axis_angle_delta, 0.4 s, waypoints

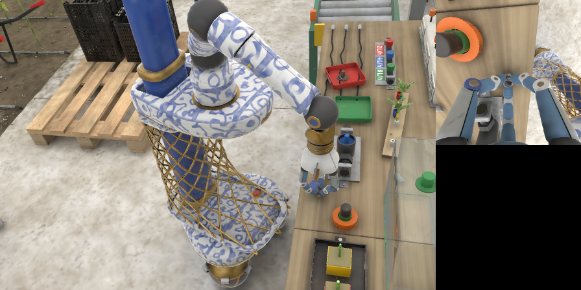R 526 -186 28, 0 0 -100, -98 21 0, 12, tips 0 -14 146, 11 7 146, -13 7 146. Base. Camera 841 -833 886, -51 52 -68, 80 58 -15

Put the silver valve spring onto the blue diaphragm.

position: -0.1 0.0 3.9; gripper: 0.0; thumb: 0.0 0.9 -0.4; index: -1.2 -0.6 -0.7; middle: 1.1 -0.6 -0.6
base: 0.0 0.0 0.0
